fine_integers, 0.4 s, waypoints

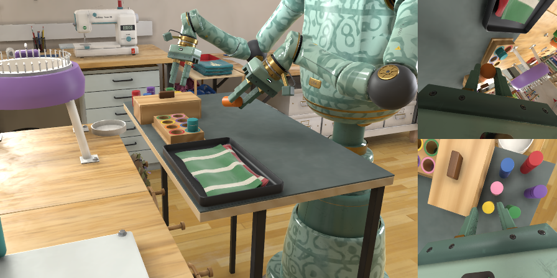R 473 -339 94, 33 19 -93, 50 -87 0, 40. L 414 32 116, 58 -40 -71, 80 15 58, 29. Base. Camera 884 1049 427, -33 -87 -35, -94 35 1
47255,-33904,9393,-28864,-7753,-5661,3993,41443,3204,11616,16599,16847,1726,2862,0,0,0

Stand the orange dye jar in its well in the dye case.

47249,-33912,9387,-28859,-7752,-5661,3993,45828,1097,12767,20370,12726,4397,2424,3,-5,-2
